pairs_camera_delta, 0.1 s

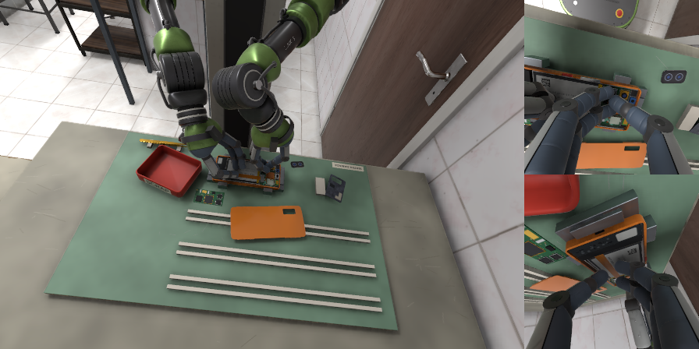R -64 -14 606, 52 58 63, 33 -82 47, 8, tips 0 -13 145, 12 12 147, -12 12 147. L 12 -24 630, -9 56 82, 100 2 10, 0, tips 0 5 144, 12 -6 147, -12 0 144. Base. Camera 1388, 13 -56 -82

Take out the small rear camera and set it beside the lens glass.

R: position x=-1 y=+3 z=+9 rotation rx=+0.0 ry=-0.3 rz=+0.2 grip=+4 thumb thumb_x=+0 thumb_y=+0 thumb_z=+0 index index_x=+0 index_y=+7 index_z=+4 middle middle_x=+0 middle_y=+0 middle_z=+0 | L: position x=+1 y=-4 z=-6 thumb thumb_x=+0 thumb_y=-20 thumb_z=-11 index index_x=+0 index_y=+18 index_z=-9 middle middle_x=+0 middle_y=+10 middle_z=-6 | base forward=+0 left=+0 turn_left=+0.0
